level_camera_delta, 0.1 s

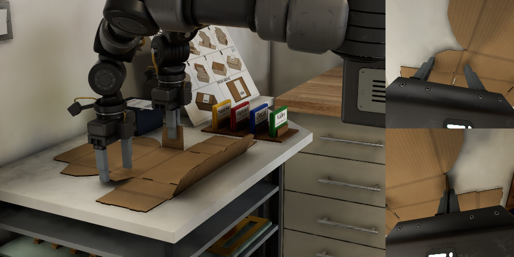R -59 449 1516, 0 100 1, 51 -1 86, 2. L -178 468 1314, 2 100 4, 51 -4 86, 72. Camera 1403, -1 28 96, 100 3 0

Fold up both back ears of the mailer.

R498500498499500500498 L506483512501500499498
